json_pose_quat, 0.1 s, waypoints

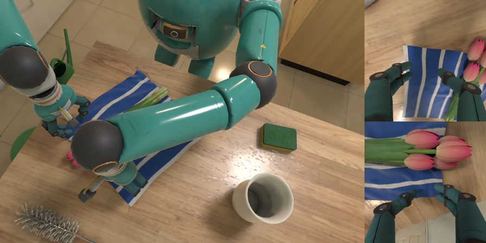R 567 -92 38, -1 1 -100, 95 -33 -1, 36, tips 0 -26 145, 12 26 147, -12 29 148. L 633 98 57, -1 0 -100, -27 -96 0, 50, tips 0 33 145, 12 -35 147, -12 -33 147. Base. Camera 688 223 614, -39 -9 -92, -40 91 8
{"right": {"position": [0.567, -0.092, 0.038], "rotation": [0.007, -0.814, -0.581, 0.001], "gripper": 0.036, "thumb": [0.000, -0.026, 0.145], "index": [0.012, 0.026, 0.147], "middle": [-0.012, 0.029, 0.148]}, "left": {"position": [0.633, 0.098, 0.057], "rotation": [0.001, 0.990, -0.139, -0.007], "gripper": 0.050, "thumb": [0.000, 0.033, 0.145], "index": [0.012, -0.035, 0.147], "middle": [-0.012, -0.033, 0.147]}, "base": [0.000, 0.000, 0.000]}

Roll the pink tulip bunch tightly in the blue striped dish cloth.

{"right": {"position": [0.574, -0.108, 0.046], "rotation": [0.005, -0.817, -0.577, 0.001], "gripper": 0.034, "thumb": [0.000, -0.025, 0.146], "index": [0.012, 0.025, 0.146], "middle": [-0.012, 0.025, 0.147]}, "left": {"position": [0.586, 0.086, 0.082], "rotation": [0.002, 1.000, 0.012, -0.005], "gripper": 0.038, "thumb": [0.000, 0.027, 0.145], "index": [0.012, -0.027, 0.146], "middle": [-0.012, -0.027, 0.147]}}
